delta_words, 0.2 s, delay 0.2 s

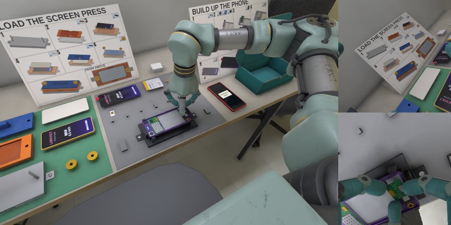R 44 432 397, 0 100 -1, 84 -1 -55, 25, tips 0 -21 132, 18 10 132, -17 10 132. L -463 237 223, 25 6 97, 97 1 -25, 142, tips 0 82 147, 71 -41 147, -71 -41 147. Base. Head -27 49. Camera 1284, 0 76 65, 100 0 0

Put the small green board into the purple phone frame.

R left 1 down 5 away 1 tipaway 1 cw 1 close 4t500501500i498499498m502500499 L right 0 B500500500
